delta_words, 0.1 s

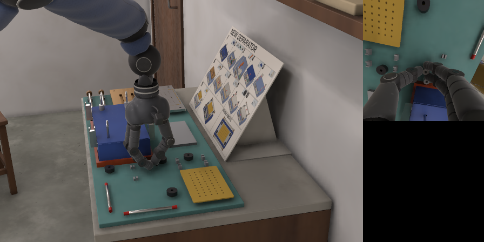R -93 608 1128, 0 100 0, -93 0 -36, 0, tips 0 -12 176, 15 8 177, -15 13 178. Base. Camera 650, -1 41 91, 100 2 0

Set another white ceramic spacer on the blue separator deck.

R left 12 up 27 away 6 ccw 7 close 1t500504498i500499500m500494498 B500500500
